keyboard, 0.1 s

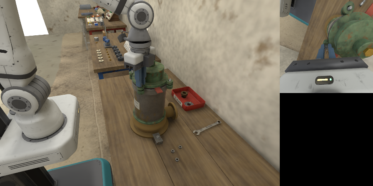R -2 287 475, 0 100 0, 63 0 78, 12. Base. Camera 582, -1 58 82, 100 2 0

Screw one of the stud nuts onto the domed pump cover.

> e10 x12
